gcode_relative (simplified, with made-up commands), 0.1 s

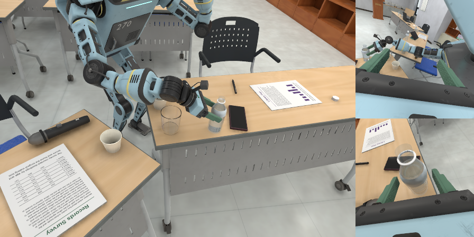R 758 -193 817, 59 61 -53, 71 -70 -1, 76. L 342 114 1140, 20 -97 -12, -98 -21 6, 110. Camera 1011 -820 1365, -41 61 -67, 79 61 7

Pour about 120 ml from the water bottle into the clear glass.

T1 G91 G1 X3.2 Y3.3 Z-3.3
